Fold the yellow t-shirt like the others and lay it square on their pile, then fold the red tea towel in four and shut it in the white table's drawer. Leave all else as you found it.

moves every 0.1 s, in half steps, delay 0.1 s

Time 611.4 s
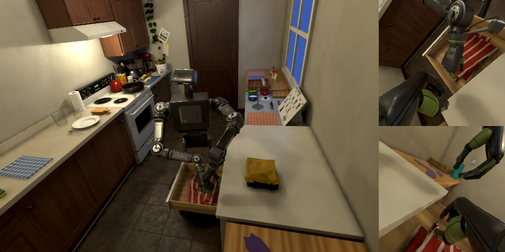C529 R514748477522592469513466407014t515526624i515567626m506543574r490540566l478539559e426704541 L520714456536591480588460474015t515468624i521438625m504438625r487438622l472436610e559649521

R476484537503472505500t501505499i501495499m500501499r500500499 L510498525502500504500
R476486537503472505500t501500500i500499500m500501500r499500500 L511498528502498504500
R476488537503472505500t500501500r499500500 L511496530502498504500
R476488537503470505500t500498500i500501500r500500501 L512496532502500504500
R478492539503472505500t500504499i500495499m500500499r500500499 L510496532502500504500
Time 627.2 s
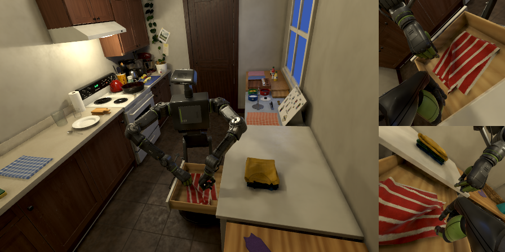C529 R479748495513599493589486457005t515532624i516561625m507543574r490540566l478539559e393660535 L513735471535593487589463475000t521456580i517454624m506456574r490460566l477461560e563657521

R499502504e483544517
Re483548520
Re483548523
R499498504e489550522
Re492550522
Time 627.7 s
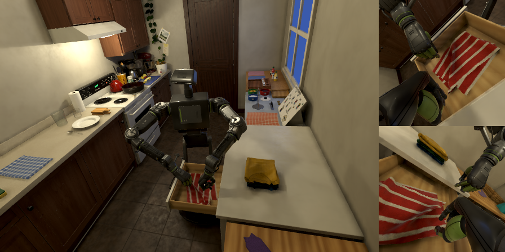C529 R479748495513599493589486457005t515532624i516561625m507543574r490540566l478539559e388672540 L513735471535593487589463475000t521456580i517454624m506456574r490460566l477461560e563657521

R503502500503500503500e502534510 L503514508497500497500
R507506495503500505500e515516495 L506532518495500493500
R509504492502500507500 L510542522494500492500
R508504491502500507500 L510544519495500493500e499506502
R508504491503500505500 L510542519495500493500e497508500
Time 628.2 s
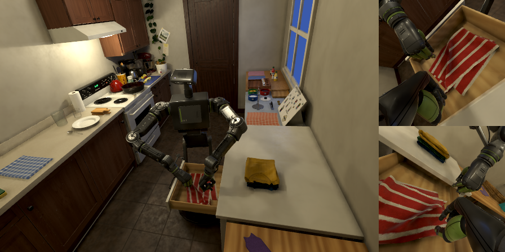C529 R479749494510599495589489457005t515532624i516561625m507543574r490540566l478539559e389679542 L514741473539591484588459476000t521456580i517454624m506456574r490460566l477461560e564658521

R506506492505500507500 L507538516497500495500
R508506494503500508500 L508540515497500495500
R508504491502500507500 L509538511497500495500
R508506491502500507500 L508536509498500496500
R506506492502500507500 L508534509498500496500
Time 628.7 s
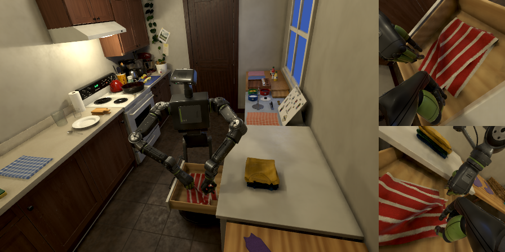C529 R481751491503600498590496456005t515532624i516561625m507543574r490540566l478539559e394679538 L517753477544588481585453478000t521456580i517454624m506456574r490460566l477461560e563662521

R508504494503500505500 L509532508498500496500
R508504494505500507500 L509532505498500496500
R505502494 L506522505
hold
R500498503
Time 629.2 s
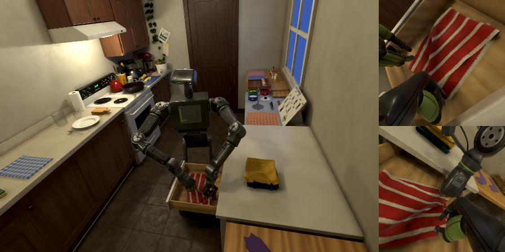C529 R483753489498600502590503456005t515532624i516561625m507543574r490540566l478539559e399679535 L519762478547586481584450478000t521456580i517454624m506456574r490460566l477461560e562667522

hold
hold
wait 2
L500496503
hold
hold
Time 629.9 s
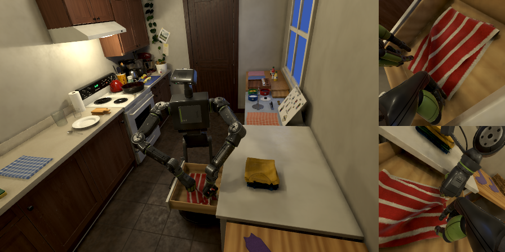C529 R483753489498600501590503456005t515532624i516561625m507543574r490540566l478539559e399679535 L519762478547586480584450478000t521456580i517454624m506456574r490460566l477461560e562667522

hold
L499508504
L500516506500500497500e484506497
L500518506
L497514503
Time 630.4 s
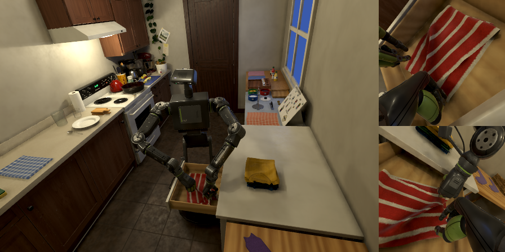C529 R483753489498600501590503456005t515532624i516561625m507543574r490540566l478539559e399679535 L519764478548586480583449478000t521456580i517454624m506456574r490460566l477461560e561668522

L498512506
L499506504
L497502503
L496502502502500504500
L492500501502500510500
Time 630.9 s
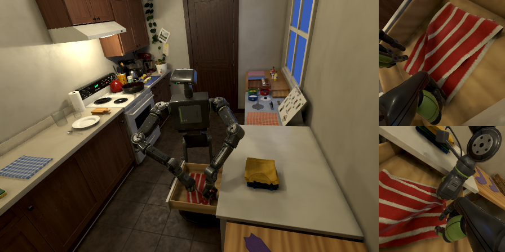C529 R483753489498600501590503456005t515532624i516561625m507543574r490540566l478539559e399679535 L518766479547586480583449478000t521456580i518456623m506456574r490460566l477461560e559669522

L489500501502500513500
L486500501502500513500i499495502
L487500502504500514500
L487498502504500514500i499494502
L490500502504500514500i499492503
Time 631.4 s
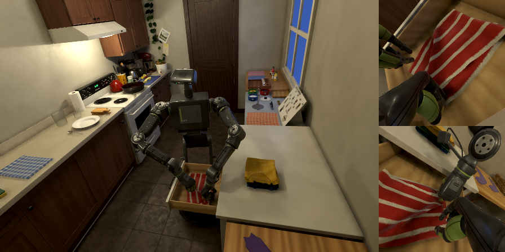C529 R483753489498600501590503456005t515532624i516561625m507543574r490540566l478539559e399679535 L515766478537591483588459477000t521456580i518457623m506456574r490460566l477461560e561672523

L492500501504500514500
L492500501504500517500i498490503
L490500502504500517500i498490503
L490502502504500517500i498489503
L492502503506500518500
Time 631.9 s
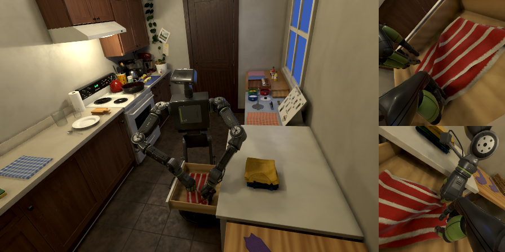C529 R483753489498600501590503456005t515532624i516561625m507543574r490540566l478539559e399679535 L511766478525596486593473476000t521456580i518455624m506456574r490460566l477461560e564675524

L495502503504500517500
L496504502502500510500i498490503
L497504503
Li498489503
Li498488503
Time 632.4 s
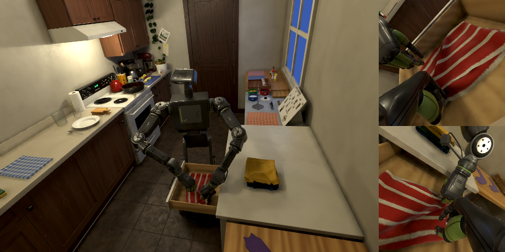C529 R483753489498600501590503456005t515532624i516561625m507543574r490540566l478539559e399679535 L510766478516598489595482475000t521456580i518454624m506456574r490460566l477461560e566679526

R500500500499500502500
R500516500502500504500 Li498488503
R500530500503500505500 L500508503i498488503
R500534500502500507500
R501528498500500506500 L502510504i498487503
R500524500
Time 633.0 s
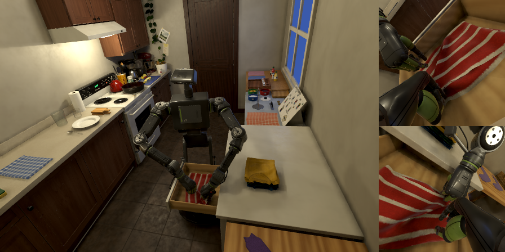C529 R483758489494600503590507457005t515532624i516561625m507543574r490540566l478539559e403681535 L510765478516598489595482475000t521456580i517454624m506456574r490460566l477461560e566679526

R500520500502500501500
R500516500 Li498486503
R502514501
R502510501
R501506498 Li498485504
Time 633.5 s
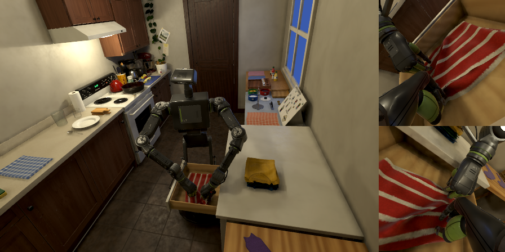C529 R483764488492600504590509457005t515532624i516561625m507543574r490540566l478539559e405684535 L510766478515598489595482475000t521456580i517454624m506456574r490460566l477461560e566679526

R500502500 Li497485504
hold
hold
Ri500502501 Li498487503
Ri499502501 Li498486504
hold
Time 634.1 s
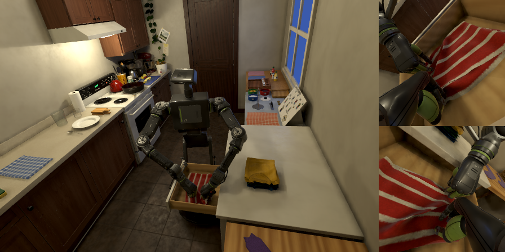C529 R483765488492600503590508457005t515532624i516561625m507543574r490540566l478539559e406685535 L510765478515598489595482475000t521456580i517452624m506456574r490460566l477461560e566679526

L502510504500500500500
R500502500 Li498487504
R500504500i499503500 Li498488503
R497504500
R492504501
R484504500500500503500i499504501e496494499 L499510504
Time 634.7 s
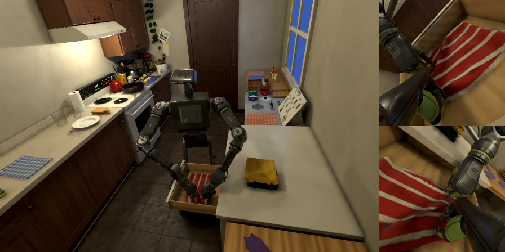C529 R483765488493600503590508457005t515532624i516560625m507543574r490540566l478539559e406685535 L510765478515598488595482476000t521456580i517453624m506456574r490460566l477461560e566679526

R482504500i499504501
R479504500502500504500
R479504500 Li497486503
R479504500502500504500
R479506500i500501500 Li497485503
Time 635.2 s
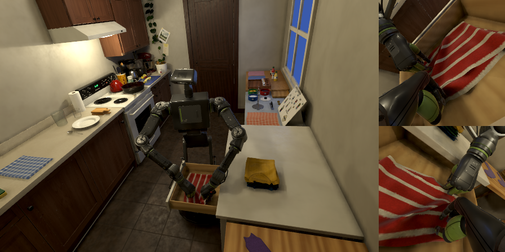C529 R480765488491600503590510457006t515532624i515563626m507543574r490540566l478539559e404684535 L510765478515598488595482476000t521456580i517453624m506456574r490460566l477461560e566679526

R479506500503500503500i499500500
R479506500505502504500i500499500
R477504502503502505500
R477504502i500499500
R479504500502500504500i500499500 Li497485504
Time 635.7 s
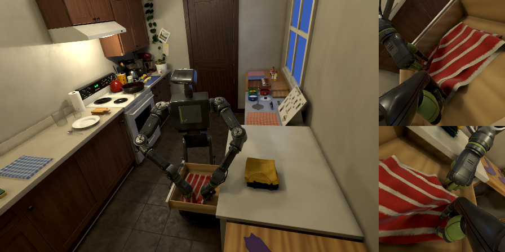C529 R475765487489599505589512457006t515532624i515563626m507543574r490540566l478539559e402683536 L510765478515598488595482476000t521456580i517453624m506456574r490460566l477461560e566679526

R480504502
R482504500502500504500i500498500
R486506501 Li498487503
Li498489503
Li498490503
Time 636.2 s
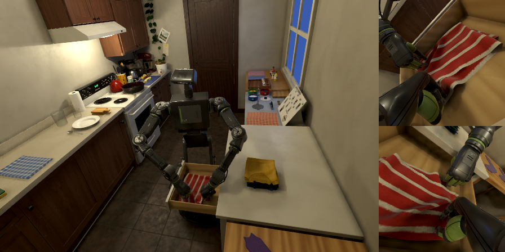C529 R471765487487599506589514457005t515532624i515562626m507543574r490540566l478539559e400683536 L510765478515598488595482476000t521456580i517451624m506456574r490460566l477461560e566679526

hold
Ri500499499 L503508503i498490503
L503490503i498488503
L505472504500500497500e508474494
L503460503500500494500i499494501
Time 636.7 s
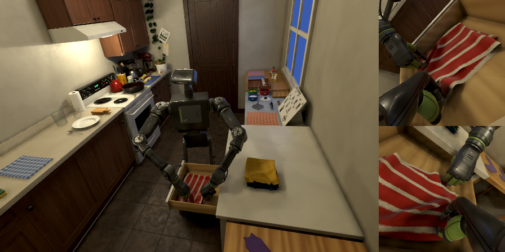C529 R471765487487599506589514457005t515532624i516560625m507543574r490540566l478539559e400683536 L510765478515598489595482475000t521456580i516446626m506456574r490460566l477461560e567678526

R496502505 L502454501498500493500i501505499
Ri499502501 L500456500498500493500i501507498
L501458496497500495500i501507498
Ri499502501 L501460493498500493500i501506498
L498462490499500492500i501504499
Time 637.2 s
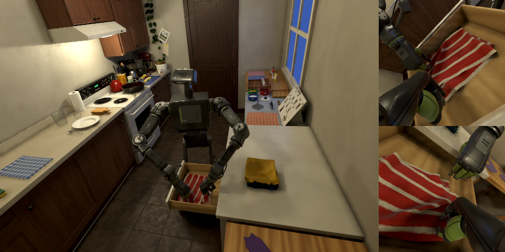C529 R471765487487599506589514457005t515532624i516560625m507543574r490540566l478539559e400682536 L511754478520597487594477476000t521456580i516447626m506456574r490460566l477461560e569669524

Ri499503501 L493462486498500490500i501504499
L496464483498500490500i501504499
L494466482498500490500i500503499e471472488
L494470482498500490500i500501500e472478489
Ri499503501e503500497 L495480488e481490494
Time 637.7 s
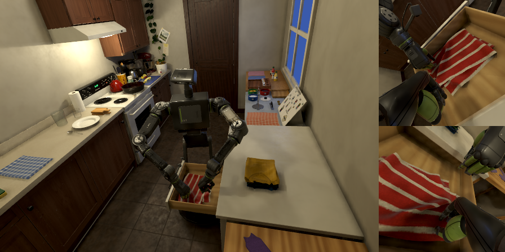C529 R471765487487599506589515457005t515532624i515560625m507543574r490540566l478539559e400682536 L510744473529595486592469476000t521456580i518453624m506456574r490460566l477461560e565662522

Ri499504501 L498494499500500497500i500499501
hold
hold
Ri499504501
Ri499505501
L494502500493504505500
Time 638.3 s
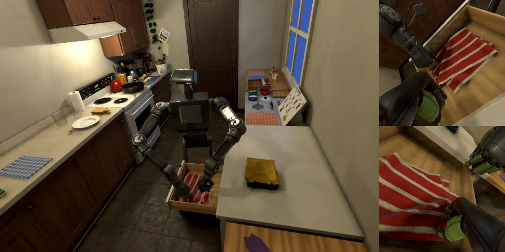C529 R471765487487599506589514457005t515532624i515560625m507543574r490540566l478539559e400682536 L510742472532594485591466477000t521456580i518454624m506456574r490460566l477461560e562661521

L484506500485506511500
L480510499481506516500
L480512499482506518500
L483516499483506517500
Ri499505500 L484518497481506516500
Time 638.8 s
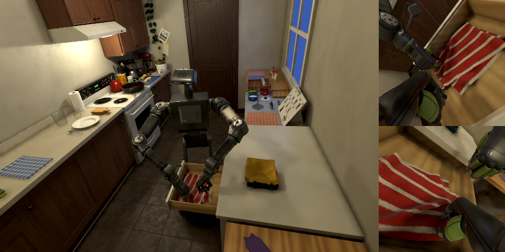C529 R471765487487599506589514457005t515532624i515561626m507543574r490540566l478539559e400682536 L505744470521594472593472476000t521456580i518454624m506456574r490460566l477461560e567663523

Ri499506500 L483522499484506515500
L486522501487504512500
L490524499488502511500
Rt500504499i500500501 L490526499490502512500
Rt501508498i501495499m500500498r500500498l501500498 L492530501491502511500
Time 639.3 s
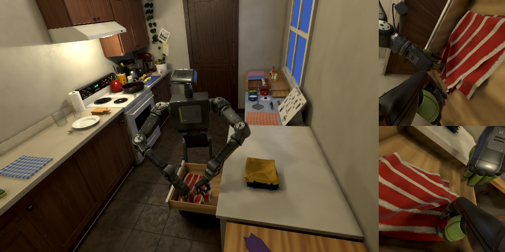C529 R471765487487599506589515457005t515532624i515562624m507543574r490540566l478539559e400682536 L501750469508591459595481475000t521456580i518454624m506456574r490460566l477461560e570669525

Rt501512496i502490497m500500497r500500497 L492534501491502508500e498526506
Rt500509497i501492497m500500497l501501497 L494538500494500508500
Rt500503499i500497499m500500497r500500497 L493540502494500508500
Rt499499501i499501501m500500497r500500497l501500498 L495528503495502506500
Ri500502501m500500497l500500498 L497512503
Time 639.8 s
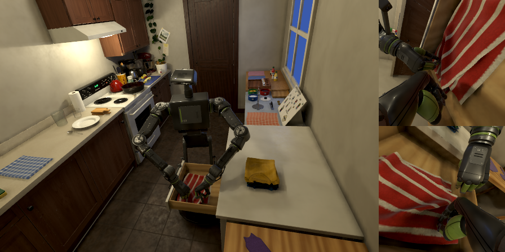C529 R471766487486599506589515457000t516542622i517554622m507543571r490540563l479540556e400682536 L499760468500588453596487476000t521456580i518454624m506456574r490460566l477461560e570678527

Rt500499501m500500497r500500497l500500498
Rt500498501i500503501r500501498 L500498503
Rt500497501i499504502m500501499
Rm500500501r500501501l500500501 L496496502
Rt500498501i499504502m500500503r500500502l500500502 L489498501
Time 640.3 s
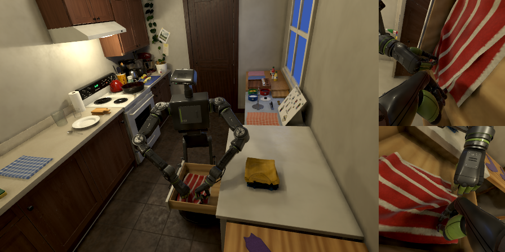C529 R471765487486599506589515457000t515539623i517555624m507544567r490541559l479540554e400682536 L498762468499588452596488475000t521456580i518454624m506456574r490460566l477461560e570680527

Rr500500503l500500503 L484500500500500503500
Rm500500503r500500503 L484500500
Rm499500502 L486500501
Rm499500502r500500502l501500501 L490502502
Rm500500502 L495506503
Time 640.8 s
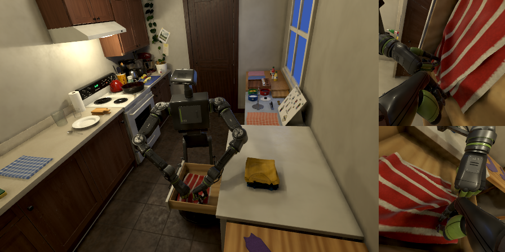C529 R471765487486599506589515457000t515537624i516555624m506543571r490541563l478540557e400682536 L494763468497588452596489475000t521456580i518454624m506456574r490460566l477461560e567681527

Rl500499501 L496508502
L497512503
L497518503
Rl500500501 L502514501
Rr500500501 L510510501500500494500i499498501
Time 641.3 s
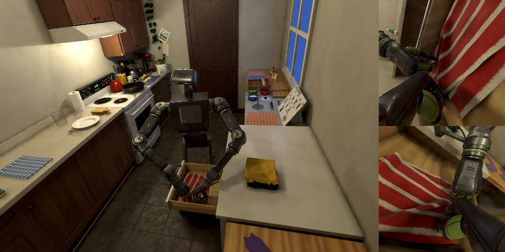C529 R471765487486599506589515457000t515537624i516556624m507543572r490541564l478539558e400682536 L493765468497587452596489475000t521456580i518456623m506456574r490460566l477461560e566684527

L517510499498500490500
L521512497499500489500i499497501
Rm500500501 L523512498499498489500e492486494
L523512498499498489500i500498501e492484494
L523514498498500487500
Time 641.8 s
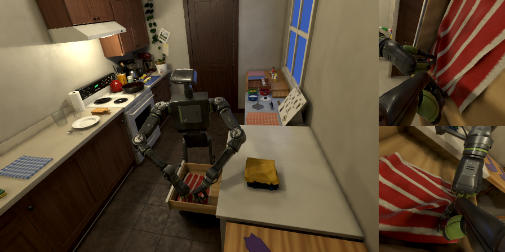C529 R470765487486599506589515457000t515537624i516556625m507543573r491541565l478539559e400682536 L495765468503587450595482475000t521456580i517450625m506456574r490460566l477461560e565681526

L524514500498500487500
L523514501
L517514501i500501500
hold
hold
L513514503502500494500
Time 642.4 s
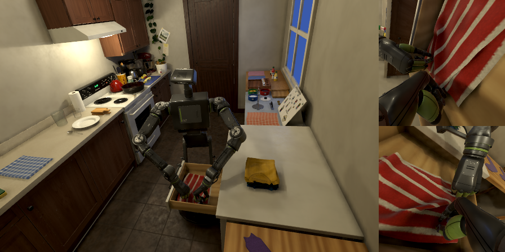C529 R471765487487599506589515457000t515537624i516556624m507543573r491541565l478539559e401682536 L498765467507585448594477476000t521456580i517452625m506456574r490460566l477461560e564678525

L516512503501500493500
R499504502 L519512503499500492500
L519510503
L519510503499498492500
L520510501499498489500
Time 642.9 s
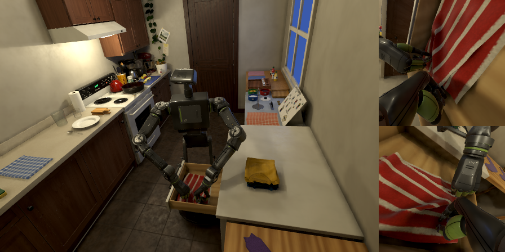C529 R471765487487599506589515457000t515537624i516556624m507543573r491541565l478539559e401682536 L499765466510585448593474476000t521456580i517453624m506456574r490460566l477461560e564676524

L520510501499500489500
L520508501499500489500
L520508501499500489500
L517508501499500489500
L517508501499500489500
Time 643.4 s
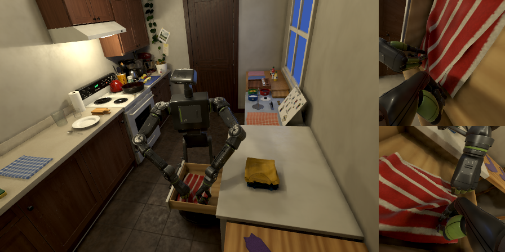C529 R471765487487599506589515457000t515537624i516556624m507543573r491541565l478539559e401682536 L503765466518582446591465477000t521456580i517454624m506456574r490460566l477461560e563673523

L517508501498500490500i499497501
L514508502
Li499496501
Li499495502
hold
L507504504i499494502
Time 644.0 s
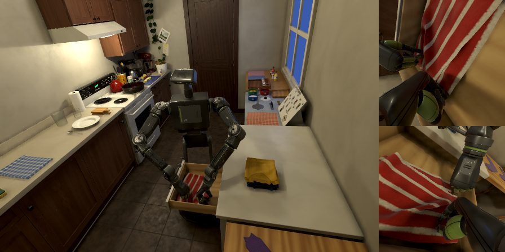C529 R471765487487599506589515457000t515537624i516556624m507543573r491541565l478539559e400682536 L505765465522580445589460477000t521456580i518455623m506456574r490460566l477461560e561672523

L507490504
L507472504e508474497
L505460504i500498501
L503456508500498500500i500502500
L504454511503494500500i500503499
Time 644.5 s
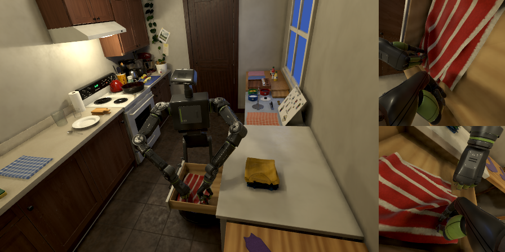C529 R471765487487599506589515457000t515537624i516555624m507543573r491541565l478539559e400682536 L506760466523581445589460477000t521456580i517449626m506456574r490460566l477461560e563667522

L507452514506488502500
L507452516509480505500
L507454519512472508500
L504462517511470509500e513472503
L504474511511470509500e507478501
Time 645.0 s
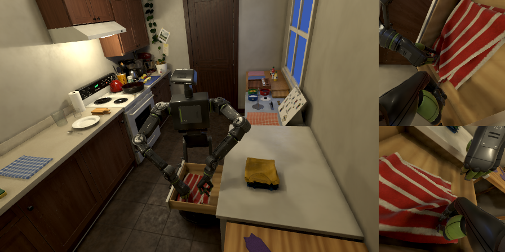C529 R471765487487599506589515457000t515537624i516556624m507543573r491541565l478539559e400682536 L508748470527585456593465490000t521456580i517454624m506456574r490460566l477461560e569658523

L500486506512470510500
L500494500511472512500
L500498500508474512500
L500498500508472512500
L497498500508472512500
